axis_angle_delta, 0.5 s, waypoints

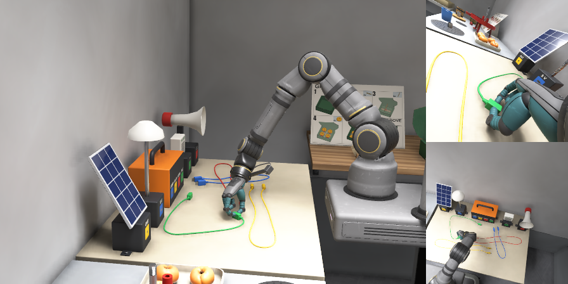R 441 43 6, -17 23 -96, 66 75 6, 3, tips 15 28 91, 16 48 92, 5 38 53. Base. Camera 338 1408 579, 12 -96 -25, -99 -13 1

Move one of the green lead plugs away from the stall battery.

position: 0.0 -0.1 -0.1; gripper: 1.2; thumb: 0.0 -0.7 0.0; index: -0.1 0.8 0.0; middle: 0.0 -0.1 0.4
base: 0.0 0.0 0.0
